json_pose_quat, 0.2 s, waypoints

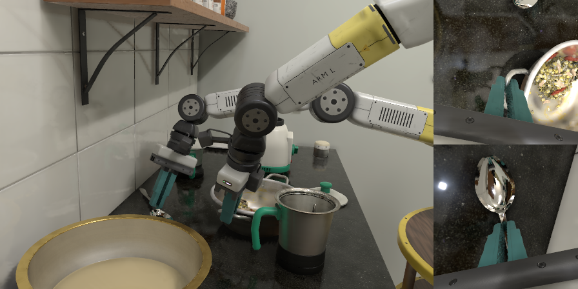R 887 -45 896, 27 32 -91, 77 49 40, 8. L 677 100 957, 18 -32 -93, -30 -92 26, 8. Camera 581 834 1307, 17 -95 -26, -98 -19 5
{"right": {"position": [0.887, -0.045, 0.896], "rotation": [0.045, 0.457, 0.863, 0.211], "gripper": 0.008}, "left": {"position": [0.677, 0.100, 0.957], "rotation": [0.151, 0.972, -0.136, 0.116], "gripper": 0.008}}

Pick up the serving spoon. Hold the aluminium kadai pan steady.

{"right": {"position": [0.887, -0.046, 0.896], "rotation": [0.046, 0.457, 0.863, 0.211], "gripper": 0.000}, "left": {"position": [0.677, 0.101, 0.958], "rotation": [0.153, 0.971, -0.137, 0.121], "gripper": 0.000}}
